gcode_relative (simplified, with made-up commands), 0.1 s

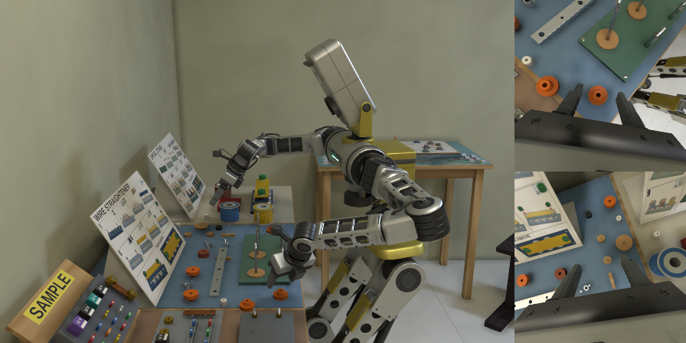R 491 -165 147, 55 -14 -82, -24 -97 0, 71. L 340 284 53, 21 -53 -82, -93 -36 0, 61. Base. Camera 555 1540 733, -12 -95 -28, -99 13 -2

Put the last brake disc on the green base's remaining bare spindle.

T1 G91 G1 X10.7 Y-18.2 Z-10.5 A0.1 B0.1 C-4.2 S71.3
